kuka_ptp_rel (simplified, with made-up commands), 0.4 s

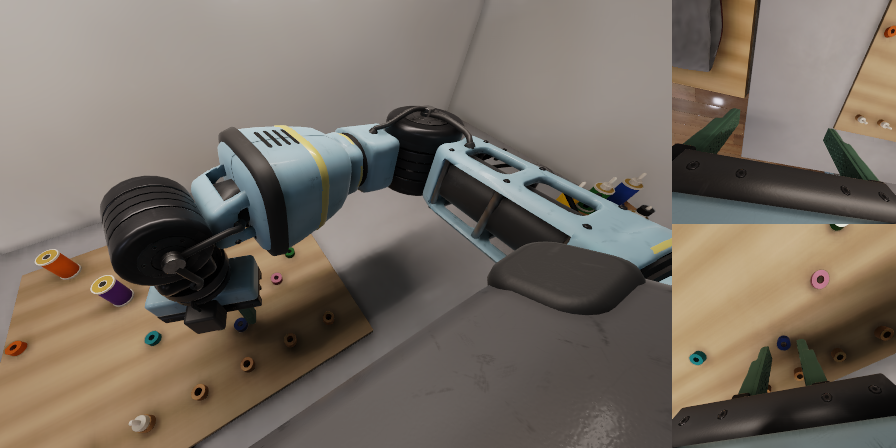R joints 116 10 -84 109 -94 96 -63, 396 24 46, 0 0 -100, -32 -95 0, 34. L joints 64 109 -20 115 -70 94 -163, 352 507 181, 0 0 -100, 0 -100 0, 110. Torso joints 325. Base. Head -30 50. Camera 207 -39 421, 56 -32 -77, -50 -87 0

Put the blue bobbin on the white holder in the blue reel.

R: PTP_REL {A1 -0.83, A2 0.16, A3 -0.75, A4 -0.14, A5 -1.07, A6 -0.65, A7 -0.33}
L: PTP_REL {A1 -0.10, A2 -0.05, A3 0.14, A4 0.00, A5 -0.02, A6 0.05, A7 0.07}
